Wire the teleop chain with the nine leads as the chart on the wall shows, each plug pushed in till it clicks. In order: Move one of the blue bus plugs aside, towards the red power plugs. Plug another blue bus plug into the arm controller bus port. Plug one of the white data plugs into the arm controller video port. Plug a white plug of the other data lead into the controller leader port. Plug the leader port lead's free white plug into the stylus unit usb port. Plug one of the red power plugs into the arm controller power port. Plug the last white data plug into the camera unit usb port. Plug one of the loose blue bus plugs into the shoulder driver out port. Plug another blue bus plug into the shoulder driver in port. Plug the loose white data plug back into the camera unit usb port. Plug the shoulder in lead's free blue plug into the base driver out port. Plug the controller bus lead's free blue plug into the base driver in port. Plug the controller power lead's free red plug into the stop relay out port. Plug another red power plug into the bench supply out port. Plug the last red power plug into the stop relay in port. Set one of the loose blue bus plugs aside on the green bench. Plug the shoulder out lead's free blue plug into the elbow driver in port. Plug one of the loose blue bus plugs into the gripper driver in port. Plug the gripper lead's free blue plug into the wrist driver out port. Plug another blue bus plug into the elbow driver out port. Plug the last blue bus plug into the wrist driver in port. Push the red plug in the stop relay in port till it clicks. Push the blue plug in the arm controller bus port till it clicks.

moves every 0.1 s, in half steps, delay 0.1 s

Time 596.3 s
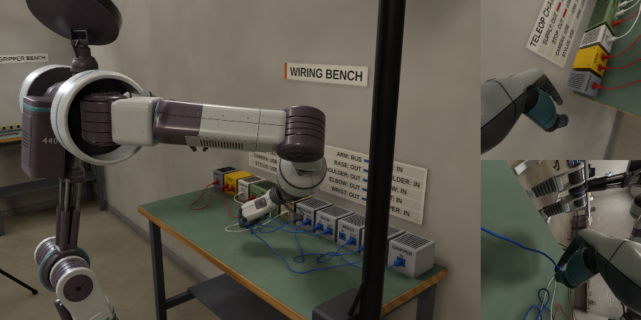C516 R501665627479571567404498471001t521543653i524573655m509556579e533558511 L443635794498592539400500495014t521466653i523417655m509446593e320561723

R559488472502564499500i504479491
R571490469503562501500
R583496463501556502500
R592498462500550500500
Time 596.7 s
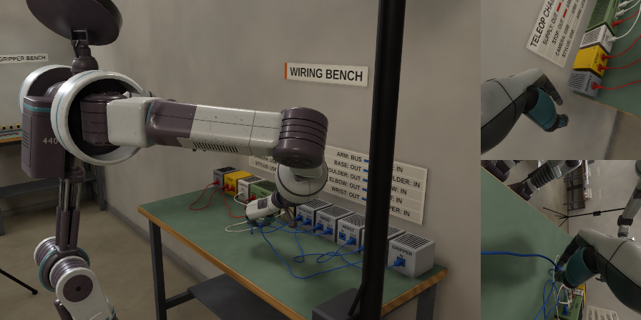C516 R514663622510571570401498516001t521543653i526573655m509556579e530557492 L443635794498592539400500495014t521466653i523417655m509446593e320561723

R598498463502544499500t504519494i502481493
R598500463502540499500t504520493i502479492
R600500462500538500500t504521493i502478492
R600500462499538498500
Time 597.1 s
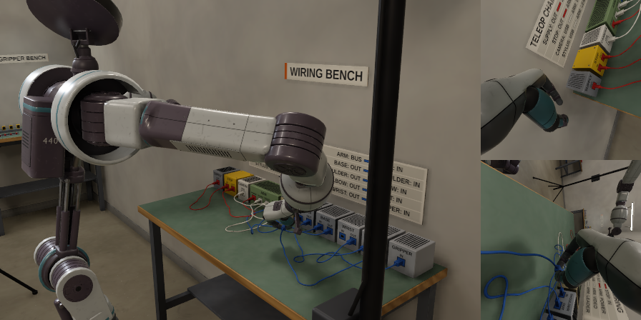C516 R534662614531571563411498546001t521544653i526573655m509556579e526557480 L443635794498592539400500495014t521466653i523417655m509446593e320561723

R599500464499538498500
R596500467499538498500
R590502480500534500500
R582504496502528499500
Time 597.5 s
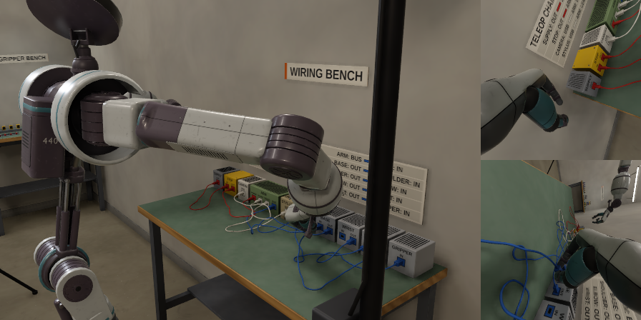C516 R556662607546572552427498568001t521543653i525573655m509556579e523557474 L443635794498592539400500495014t521466653i523417655m509446593e320561723

R570506511501520497500
R560506520499514498500
R545504527499508498500t505522492
R531504525499506498500t505520494i503481493
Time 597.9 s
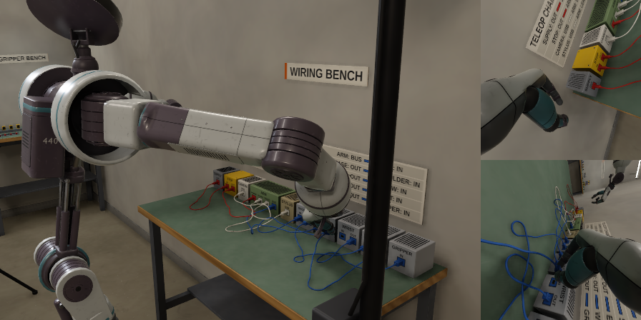C516 R571663608554572544438498578001t521543653i525573655m509556579e525558478 L443635794498592539400500495014t521466653i523417655m509446593e320561723

R516502513t505517495i502483494
Rt504511497i501489497
Rt503509497i500491497
Ri501491497
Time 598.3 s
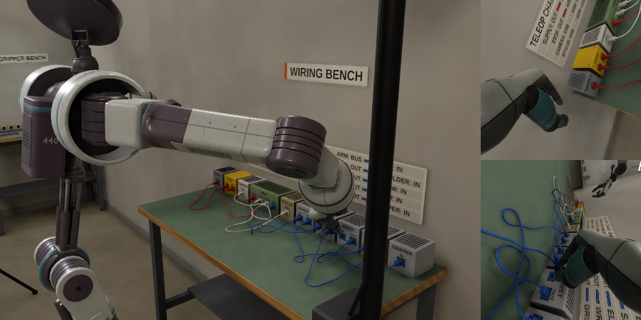C516 R576664611555572542440499580001t522543653i524574655m509556579e526559482 L443635794498592539400500495014t521466653i523417655m509446593e320561723

hold
R498504501t502512496i502489496
R501518504t502514496i502487496
R502534506503500501500
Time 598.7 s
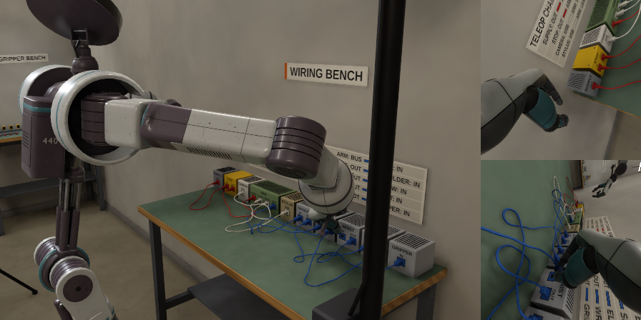C516 R575664611556572542440499580002t523543653i524574655m509556579e526559482 L443635794498592539400500495014t521466653i523417655m509446593e320561723

R503540508i502486496
R507536507
R512520511i502486495
R511514509
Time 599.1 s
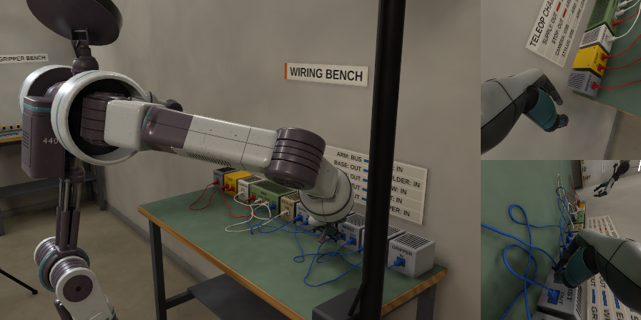C516 R576671612555571543440498580001t523543653i524574655m509556579e526566484 L443635794498592539400500495014t521466653i523417655m509446593e320561723

R507504507
hold
hold
hold
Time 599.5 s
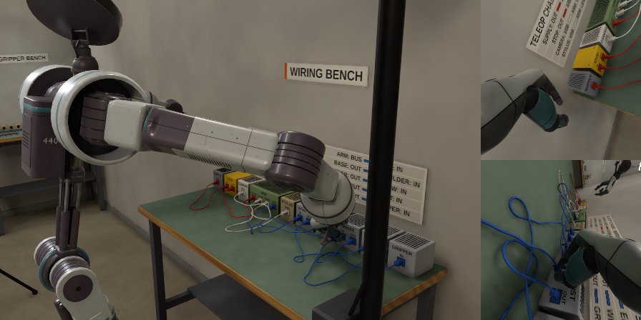C516 R578672614555571543440498580001t523543653i524573655m509556579e527568486 L443635794498592539400500495014t521466653i523417655m509446593e320561723

R500500500
R502500503
R505500504
R505498504
R505498504
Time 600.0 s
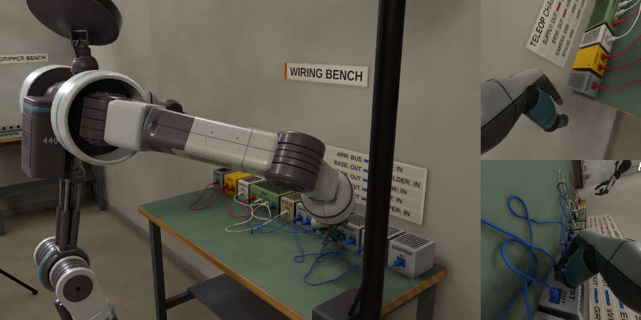C516 R578672614555571543440498580001t523543653i524573655m509556579e527568486 L443635794498592539400500495014t521466653i523417655m509446593e320561723

R505500504
R505502504t501514496
R505500504
hold
